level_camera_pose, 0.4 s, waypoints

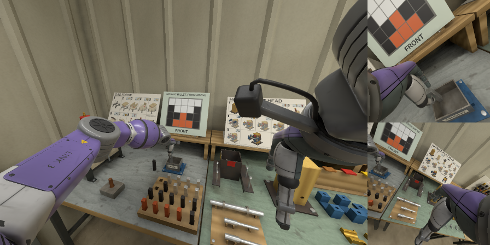R 163 178 162, 0 100 0, 49 0 87, 96, tips 15 -12 123, 21 106 124, 4 106 125, -13 107 122. L -77 440 643, -3 100 9, -18 8 -98, 14, tips 14 -26 124, 15 -65 125, 7 -44 67, -10 -41 59. Base. Camera 1280, 0 34 94, 100 0 0
R541544291500600500549500587096t500500500i500500500m500500500r500500500 L481610411497600509482508402014t500500500i500500500m500500500r500500500 B500500500

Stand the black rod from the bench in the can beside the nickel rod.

R541544290 L479605409497600508481508402014t500499500i500499500m499499504r500501506
